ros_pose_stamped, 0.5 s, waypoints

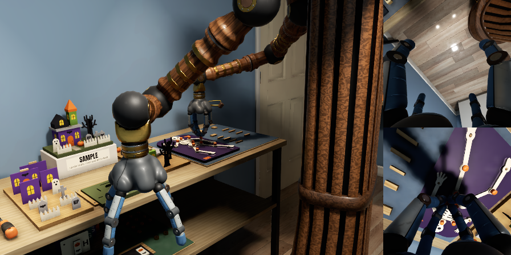R 593 -283 77, -1 1 -100, 47 88 0, 10, tips 0 -14 178, 14 0 178, 1 15 178, -15 0 178. L 217 618 127, 0 0 -100, 0 -100 0, 195, tips 0 110 179, 110 0 179, 0 -110 179, -110 0 179. Base. Camera -286 1164 559, 52 -81 -26, -85 -53 -4
right_pose: {position: {x: 0.5929, y: -0.2826, z: 0.0770}, orientation: {x: -0.240, y: -0.971, z: -0.002, w: 0.004}}
right_gripper: {position: 0.0095}
right_thumb: {thumb_x: 0.0000, thumb_y: -0.0141, thumb_z: 0.1778}
right_index: {index_x: 0.0143, index_y: -0.0005, index_z: 0.1779}
right_middle: {middle_x: 0.0005, middle_y: 0.0150, middle_z: 0.1785}
right_ring: {ring_x: -0.0149, ring_y: 0.0000, ring_z: 0.1780}
left_pose: {position: {x: 0.2172, y: 0.6181, z: 0.1271}, orientation: {x: -1.000, y: 0.000, z: 0.002, w: 0.000}}
left_gripper: {position: 0.1954}
left_thumb: {thumb_x: 0.0000, thumb_y: 0.1097, thumb_z: 0.1788}
left_index: {index_x: 0.1097, index_y: 0.0000, index_z: 0.1788}
left_middle: {middle_x: 0.0000, middle_y: -0.1098, middle_z: 0.1788}
left_ring: {ring_x: -0.1098, ring_y: 0.0000, ring_z: 0.1788}
base: {forward: 0.0000, left: 0.0000, turn_left: 0.000}

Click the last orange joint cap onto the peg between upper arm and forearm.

right_pose: {position: {x: 0.6536, y: -0.1913, z: 0.0720}, orientation: {x: -0.240, y: -0.971, z: -0.004, w: 0.000}}
right_gripper: {position: 0.0000}
right_thumb: {thumb_x: 0.0000, thumb_y: -0.0074, thumb_z: 0.1741}
right_index: {index_x: 0.0049, index_y: -0.0001, index_z: 0.1722}
right_middle: {middle_x: -0.0004, middle_y: 0.0033, middle_z: 0.1717}
right_ring: {ring_x: -0.0045, ring_y: -0.0002, ring_z: 0.1724}
left_pose: {position: {x: 0.2169, y: 0.6180, z: 0.1272}, orientation: {x: -1.000, y: 0.000, z: 0.001, w: -0.001}}
base: {forward: -0.0001, left: -0.0005, turn_left: 0.000}
